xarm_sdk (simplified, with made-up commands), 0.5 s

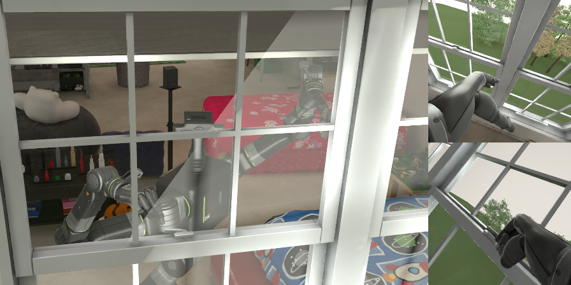R 223 -538 1442, 73 -12 -67, 66 -11 74, 0, tips 21 44 80, 16 54 126, 6 44 74, -10 40 66, -22 38 60. L 387 49 1568, -17 -72 -67, -98 20 3, 96, tips 15 12 123, 21 -106 124, 4 -106 125, -13 -107 122, -28 -104 102. Camera 981 -1542 2209, -47 79 -39, 85 52 3
right.set_servo_cartesian([222.7, -538.4, 1442.0, 132.3, -0.2, 80.6])
right.set_gripper_position(0)
right.move_thumb(20.9, 44.1, 80.2)
right.move_index(16.1, 54.3, 126.2)
right.move_middle(6.1, 43.8, 74.2)
right.move_ring(-10.0, 39.9, 66.5)
right.move_little(-22.0, 38.4, 59.7)
left.set_servo_cartesian([387.4, 49.1, 1567.8, 177.5, -47.9, -99.8])
left.set_gripper_position(850)
left.move_thumb(15.0, 11.9, 123.1)
left.move_index(21.1, -105.6, 124.2)
left.move_middle(4.0, -106.2, 125.3)
left.move_ring(-12.6, -106.9, 121.5)
left.move_little(-28.2, -104.4, 102.2)

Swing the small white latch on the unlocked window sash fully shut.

right.set_servo_cartesian([120.8, -519.0, 1483.2, 132.3, -0.2, 80.6])
right.move_thumb(20.9, 44.4, 80.3)
right.move_index(17.1, 48.1, 124.3)
right.move_middle(6.1, 43.8, 74.5)
right.move_ring(-9.8, 39.7, 67.0)
left.set_servo_cartesian([384.1, 52.0, 1568.7, 177.6, -47.9, -99.9])
